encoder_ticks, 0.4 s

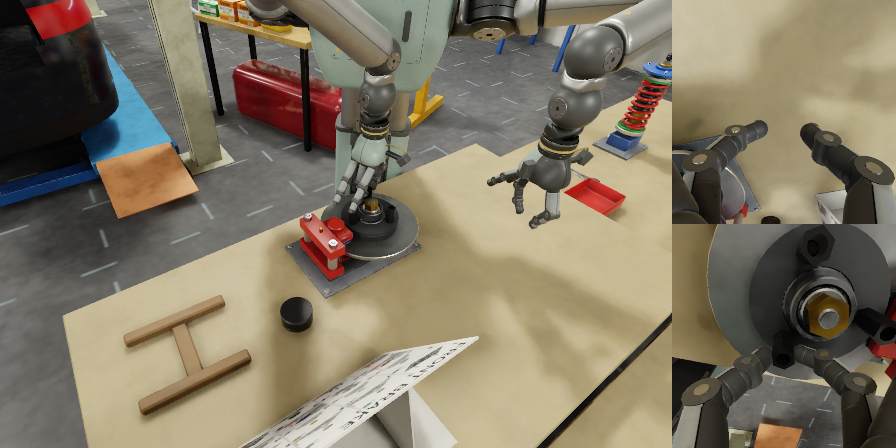R joints 114 -8 -117 132 -52 -1 -107, 260 17 134, 0 -1 -100, 87 -49 1, 15, tips 0 -18 145, 23 101 130, 0 15 146, -23 100 131. L joints 128 69 -132 133 -78 5 -7, 376 344 194, 0 1 -100, 92 40 0, 28, tips 0 24 145, 23 -102 129, 0 -22 147, -23 -102 129. Torso joints 798. Base. Camera 1030 42 707, -74 -10 -67, -14 99 1
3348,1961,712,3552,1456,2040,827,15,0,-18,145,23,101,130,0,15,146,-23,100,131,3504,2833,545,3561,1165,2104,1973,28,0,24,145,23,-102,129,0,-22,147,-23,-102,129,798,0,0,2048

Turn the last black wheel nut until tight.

3318,1973,734,3552,1413,2032,1211,0,0,4,134,23,92,138,0,-16,129,-23,91,139,3504,2834,545,3562,1164,2103,1973,28,0,23,145,23,-102,129,0,-21,147,-23,-103,129,798,0,0,2048
